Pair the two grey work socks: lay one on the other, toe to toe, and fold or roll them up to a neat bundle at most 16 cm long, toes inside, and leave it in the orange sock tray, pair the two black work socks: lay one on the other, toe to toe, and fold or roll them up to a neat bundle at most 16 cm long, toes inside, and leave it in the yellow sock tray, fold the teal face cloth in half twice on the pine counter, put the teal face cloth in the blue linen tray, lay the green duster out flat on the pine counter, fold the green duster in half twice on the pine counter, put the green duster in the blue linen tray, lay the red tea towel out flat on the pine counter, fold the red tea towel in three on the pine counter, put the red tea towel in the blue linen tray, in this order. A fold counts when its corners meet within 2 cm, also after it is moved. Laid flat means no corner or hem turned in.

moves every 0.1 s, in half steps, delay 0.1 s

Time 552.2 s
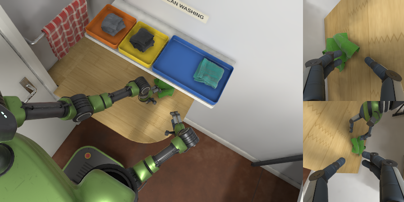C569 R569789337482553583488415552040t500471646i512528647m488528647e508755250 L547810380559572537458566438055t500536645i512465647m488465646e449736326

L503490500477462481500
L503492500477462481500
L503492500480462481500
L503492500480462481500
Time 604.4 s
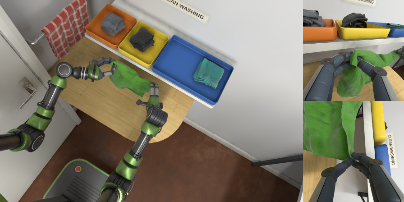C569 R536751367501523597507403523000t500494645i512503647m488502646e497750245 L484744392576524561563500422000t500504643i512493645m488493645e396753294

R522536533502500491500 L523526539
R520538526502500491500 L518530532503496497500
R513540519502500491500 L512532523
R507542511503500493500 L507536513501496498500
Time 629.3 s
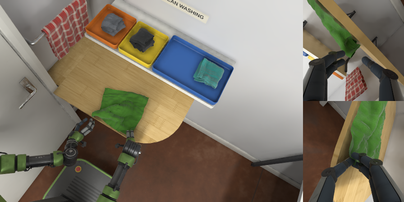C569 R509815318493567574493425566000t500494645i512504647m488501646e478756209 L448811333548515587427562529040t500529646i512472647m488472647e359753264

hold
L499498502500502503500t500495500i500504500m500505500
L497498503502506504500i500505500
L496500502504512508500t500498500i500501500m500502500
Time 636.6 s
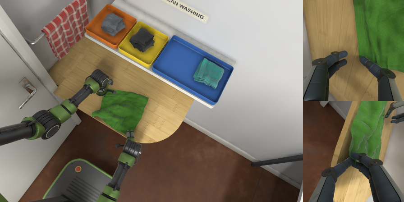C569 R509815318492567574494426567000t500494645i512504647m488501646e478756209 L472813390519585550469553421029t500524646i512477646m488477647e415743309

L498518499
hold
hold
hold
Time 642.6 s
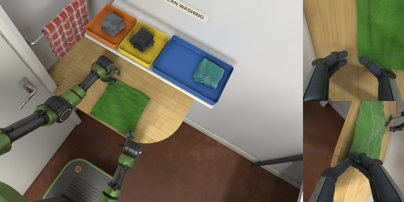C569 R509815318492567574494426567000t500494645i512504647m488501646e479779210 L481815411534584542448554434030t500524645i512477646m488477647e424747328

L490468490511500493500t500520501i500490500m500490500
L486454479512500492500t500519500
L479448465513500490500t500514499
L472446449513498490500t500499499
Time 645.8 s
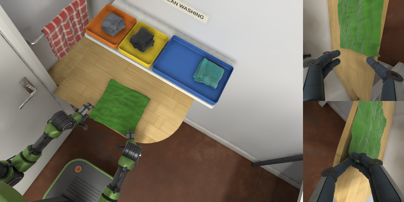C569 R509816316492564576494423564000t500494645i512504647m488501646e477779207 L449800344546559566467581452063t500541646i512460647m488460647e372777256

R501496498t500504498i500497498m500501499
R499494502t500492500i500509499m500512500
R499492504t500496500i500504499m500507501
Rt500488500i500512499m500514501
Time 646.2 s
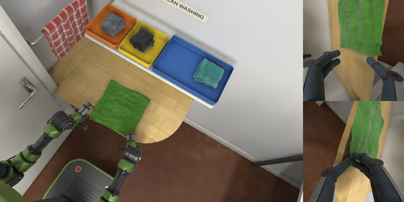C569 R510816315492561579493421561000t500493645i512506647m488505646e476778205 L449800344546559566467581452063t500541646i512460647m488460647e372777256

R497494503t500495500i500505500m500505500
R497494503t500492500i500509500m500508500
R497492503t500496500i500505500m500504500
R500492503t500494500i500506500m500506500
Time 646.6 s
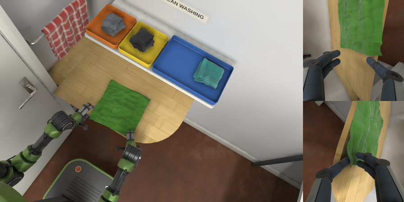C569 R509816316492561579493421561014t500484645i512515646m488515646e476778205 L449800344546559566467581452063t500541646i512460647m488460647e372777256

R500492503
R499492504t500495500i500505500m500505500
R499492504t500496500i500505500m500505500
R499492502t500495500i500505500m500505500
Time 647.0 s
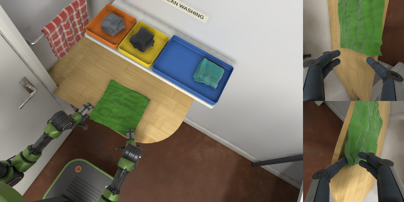C569 R509815317492561578493421561026t500478645i512521646m488521646e477779206 L449800344546559566467581452063t500541646i512460647m488460647e372777256

R500492497t500496500i500504500m500504500
R500492490t500496500i500504500m500504500
R500492484t500496500i500505500m500504500
R501494480t500496500m500504500
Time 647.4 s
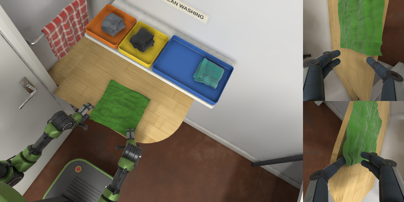C569 R509814317492561579493421561036t500473645i512526646m488526646e477779206 L449800344546559566467581452063t500541646i512460647m488460647e372777256

R500494477t500496500i500504500m500504500
R502494476t500496500i500504500m500504500
R500494477t500496500i500504500m500504500
R500494477t500496500i500504500m500505500
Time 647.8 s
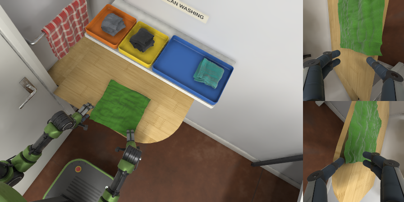C569 R510813313492561579493421561047t500467645i512531646m488531646e475778203 L449800344546559566467581452063t500541646i512460647m488460647e372777256

R501494480t500496500i500504500
R502498478t500496500i500505500m500505500
R501500480t500496500m500504500
R501502480t500496500i500505500m500505500
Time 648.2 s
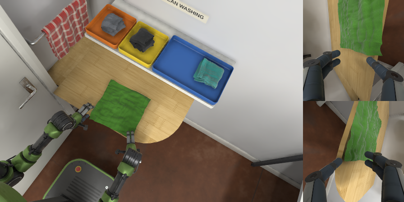C569 R510812311492561579493421561055t500463645i512535646m488535646e474778202 L449800344546559566467581452063t500541646i512460647m488460647e372777256

R501502480t500497500
R500502484m500502500
hold
hold
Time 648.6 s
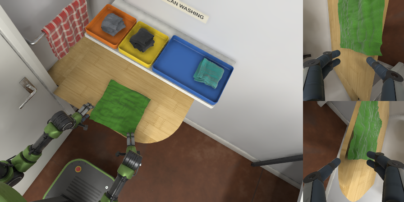C569 R510812308492561579493421561063t500459645i512540646m488540646e472777200 L449800344546559566467581452063t500541646i512460647m488460647e372777256

R500500497
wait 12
R498504499500502500500 L496502492500504500500
R499508502500504500500 L494506485500508500500
R497514503500506500500 L489510473499514502500
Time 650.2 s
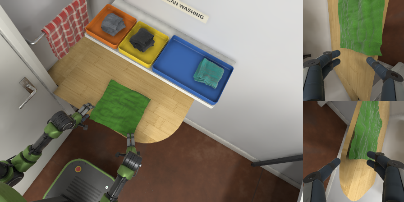C569 R510813307493561579494421561063t500459645i512540646m488540646e472777199 L449800344546559566466581452063t500541646i512460647m488460647e372777256

R497520503500506500500 L485516465499520502500
R496524505500508500500 L483522458497526503500
R496526505500510500500 L483528461497530503500
R497526503500510500500 L485532467497530503500
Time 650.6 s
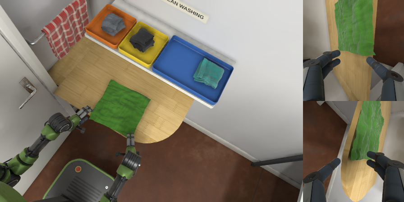C569 R510816308496562579496421561063t500459645i512540646m488540646e472777199 L447803339553560560460580455063t500541646i512460647m488460647e368776251

R499526502500510500500 L489536478496526502500
R499524502 L494542488497518500500
R500522500 L497546495
R498518499 L500550497
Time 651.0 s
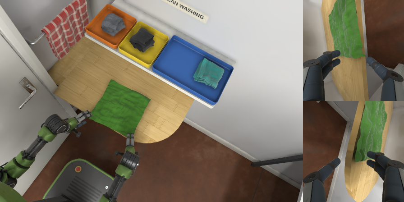C569 R510820309499562579499421562063t500459645i512540646m488540646e473777198 L446809335560561552454579460063t500541646i512460647m488460647e367775247

R498516499 L500552500
R498514499 L500552500
R498512499 L500550500
L500542503
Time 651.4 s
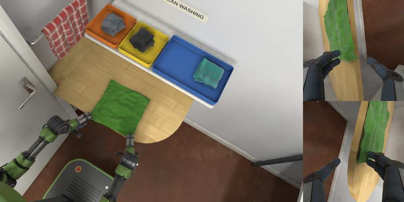C569 R510823309500562579499421562063t500459645i512540646m488540646e472777198 L446817335560561551454579460063t500541646i512460647m488460647e367775247

R500504500 L500532503
R500502500 L502520501
L500510500
hold
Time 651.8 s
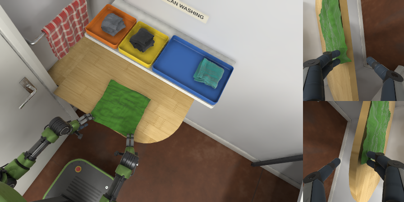C569 R510824309499562579499421562063t500459645i512540646m488540646e472777198 L446822336560561551454579460063t500541646i512460647m488460647e367775247

hold
hold
R500508500
R502514501
R502518501
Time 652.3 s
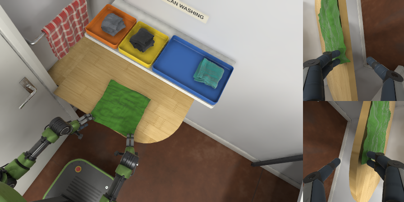C569 R510824309500562579499421562063t500459645i512540646m488540646e473777198 L446822336560561551454579460063t500541646i512460647m488460647e367775247

R500516500
hold
hold
R497500495
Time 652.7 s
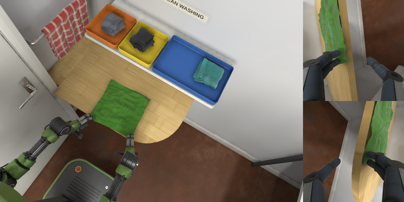C569 R510827309500562579499421562063t500459645i512540646m488540646e473777198 L446822336560561551454579460063t500541646i512460647m488460647e367775247

R495500491
R494500485
R493500484
R492500481
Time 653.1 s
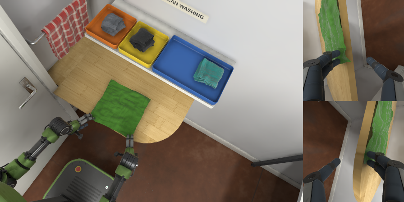C569 R509827307500562579499421562064t500459645i512540646m488540646e472777197 L446822336560561551454579460063t500541646i512460647m488460647e367775247

R492498481
R492498481
R493498484
R493500487
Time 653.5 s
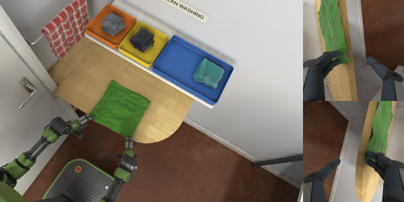C569 R508827305500562579499421562064t500459645i512540646m488540646e471776195 L446822336560561551454579460063t500541646i512460647m488460647e367775247

R495500491
hold
hold
hold
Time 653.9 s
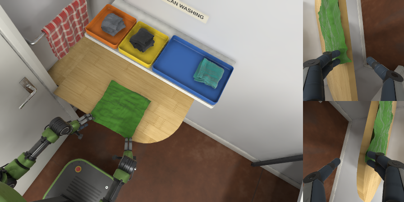C569 R508827304500562579499421562064t500459645i512540646m488540646e470776193 L446822336560561551454579460063t500541646i512460647m488460647e367775247

R500494500t500502500i500497500m500497500
R499490502t500504500 L501500498t500496500i500503500m500503500
R499488504t500503500i500497500m500497500 Lt500497500
R498490506t500503500i500498500m500498500 L503502500t500497500
R498490506t500508499i500494500m500494500 Lt500491498i500507499m500507499
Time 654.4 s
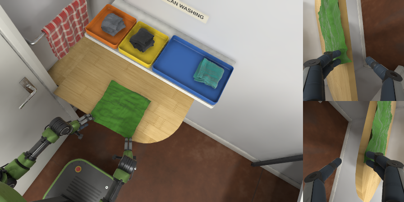C569 R508826304500562579499421562058t500462645i512538646m488538646e470776193 L446823336560561551454579460059t500538646i512462647m488462647e367775247

R497492507t500505500i500495500m500495500 L503502500t500495500i500505500m500505500
R497492507t500505500i500495500m500495500 L503502500t500495500i500505500m500505500
R497492507t500504500i500495500m500495500 L503502500t500496500i500504500m500505500
R497492507t500504500i500495500m500495500 Lt500496500i500504500m500505500
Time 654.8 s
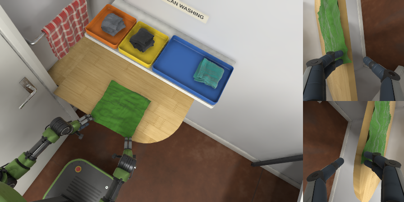C569 R507824305500562579499421562045t500469645i512532646m488532647e471776194 L447823336560561551454579460045t500531645i512469646m488469647e367775248

R497494507t500504500i500495500m500495500 L502500501t500495500i500504500m500505500
R498494506t500504500i500495500m500495500 L503498503i500504500m500505500
R499494504t500504500i500495500m500495500 L503496503t500496500i500504500m500505500
R499492504t500504500i500496500m500495500 L504494501t500496500i500504500m500505500
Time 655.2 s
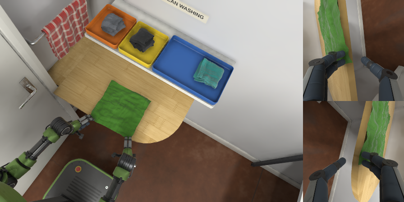C569 R507824307500562579499421562035t500474645i512526646m488526647e472776195 L447823336560561551454579460035t500526645i512473646m488475646e367775248

R499492504t500504500i500496500m500495500 L504494501t500496500i500504500m500505500
R499492504t500504500i500496500m500495500 L503492503t500496500i500504500m500505500
R499492504t500504500i500496500m500495500 L503492503t500496500i500504500m500505500
R501492506t500504500i500496500m500495500 L503492503t500496500i500504500m500504500
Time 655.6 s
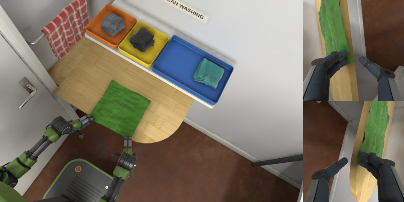C569 R507823307499562579499421562025t500479645i512521646m488520647e472777195 L448822337560561551454579460025t500521645i512478646m488480646e368775249

R501492506t500504500i500496500m500495500 L503492503t500496500i500504500m500505500
R499492504t500504500i500496500m500495500 L503492503t500496500i500504500m500504500
R499492504t500504500i500496500m500495500 L503492503t500496500i500504500m500505500
R499492504t500504500i500496500m500495500 L503492503t500496500i500504500m500505500
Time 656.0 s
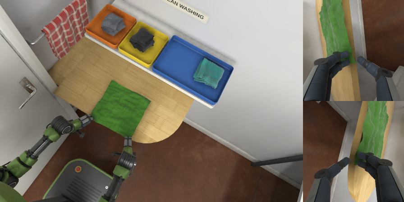C569 R507822308500562579499421562016t500483645i512517646m488515647e473777196 L448821337560561551454579460017t500517645i512482646m488485647e368775249

R499492504t500504500i500496500m500495500 L504492501t500496500i500504500m500505500
R499492504t500504500i500496500m500495500 L504492501t500496500i500504500m500505500
R500492503t500504500i500496500m500495500 L503492503t500496500i500504500m500505500
R500494503t500504500i500496500m500495500 L503494503t500496500i500504500m500505500
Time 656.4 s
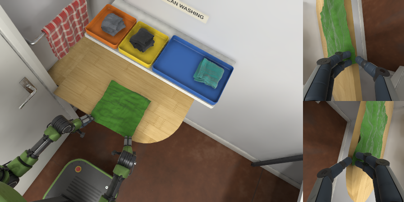C569 R507820309500562579499421562006t500488645i512513646m488510647e473777197 L449820338560561551454579460007t500512645i512486646m488490647e369776250

Rt500504500i500495500m500495500 Lt500496500i500504500m500505500
Rt500504500i500495500m500494499 Lt500496500i500504500m500505500
Rt500504500i500495500m500494499 Lt500496500i500504500m500505500
Rt500505500i500495500m500494499 Lt500496500i500504500m500505500
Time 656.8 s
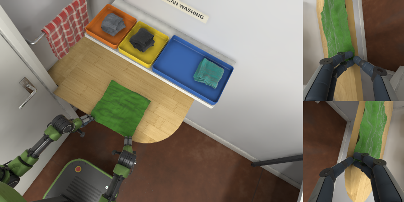C569 R507820310500562579499421562000t500491646i512507647m488506648e473777197 L450820338560561551454579460000t500507645i512491646m488496647e369776251

Rt500506500i500495500m500498499 Lt500495500i500504500
Rt500507500i500494500 Lt500495500i500504500m500503499
Rt500505498i500497499m500494498 Li500505501
Rt500508496i500495498m500490497 Li500505500
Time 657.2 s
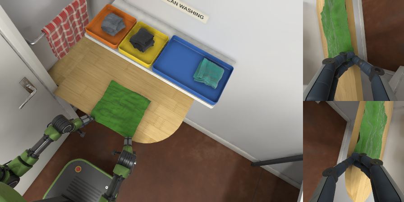C569 R507820309500562579499421562000t500494647i512504647m488507648e473777197 L450820338560561551454579460000t500505647i512495647m488497648e369776251

Rt500508495i500495497m500489496 Lt500496498i500502499m500505498
Lt500490495i500506496m500508496
Rm500490496 Lt500485492i500510495m500513494
Rt500508497 Lt500481490i500513493m500516492
Li500512494
hold
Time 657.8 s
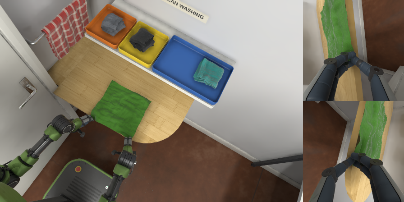C569 R507820309500562579499421562000t500494646i512502646m488505648e473777197 L450820338560561551454579460000t500502645i512497646m488498647e369776251

R500500500 Lt500485492m500514493
Rt500504497i500499499m500495497 Lt500491494i500506496m500508495
R500498500t500498499i500504500m500501498 L498498499t500502499i500498499m500498498
Rt500495499i500507500m500505498 Lt500509500i500494500m500493499
Rt500494500i500507500m500505499 Lt500509501i500494501m500493500
hold
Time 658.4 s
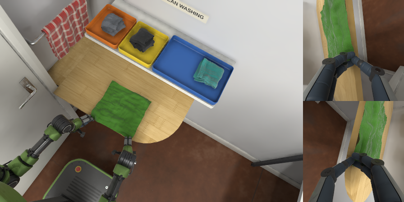C569 R507820309500562579499421562000t500492645i512507646m488507646e473777197 L449819338560561551454579460000t500506645i512493646m488494646e369776250

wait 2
Rt500498500i500502500m500502500 Lt500503500i500497500m500497500
Rm500502500
R498498499 L500498500
hold
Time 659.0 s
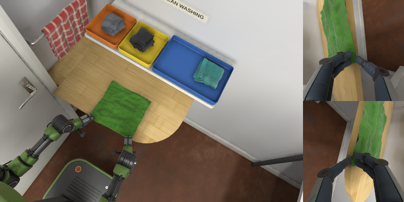C569 R507820309500562579499421562008t500487645i512512646m488512646e473777197 L449819338560561551454579460008t500513646i512488647m488488647e369776250

Rt500497500i500503500m500503500 Lt500502500i500497500m500497500
Lt500502500
Rt500498500 L501498498m500498500
hold
Rt500498500i500503500m500503500 Lt500503500i500497500m500498500
R499498502
Rt500498500 L500498500i500498500m500498500
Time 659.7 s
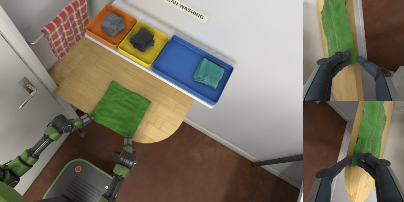C569 R507820309500562579499421562014t500484645i512515646m488515646e473777197 L450819338560561551454579460014t500516646i512485647m488485647e369776251

hold
Rt500497500i500503500m500502500 Lt500502500i500498500m500497500
Rm500502500 L500500500t500502500
R498500499 L503500500i500498500
hold
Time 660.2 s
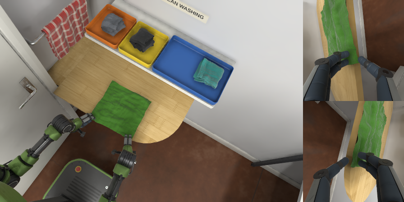C569 R507819310500562579499421562022t500480645i512519646m488519646e473777197 L450819338560561551454579460021t500520646i512481647m488481647e369776251

Rt500498500i500502500m500503500 Lt500503500i500497500m500497500
Rt500498500
L500500500
hold
R500500500t500497500i500503500m500503500 Lt500502500i500497500m500498500
L500500500
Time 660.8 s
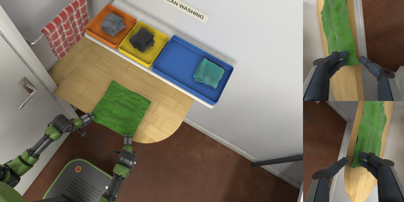C569 R507820310500562579499421562027t500478646i512521646m488521647e473777197 L450819338560561551454579460027t500523646i512479647m488478647e369776251

Rt500496500i500504500m500504500 Lt500504500i500496500m500496500
R499502502i500503500 L502502501
Rt500496500i500505500m500504500 Lt500504500i500496500m500496500
L503502500t500503500m500497500
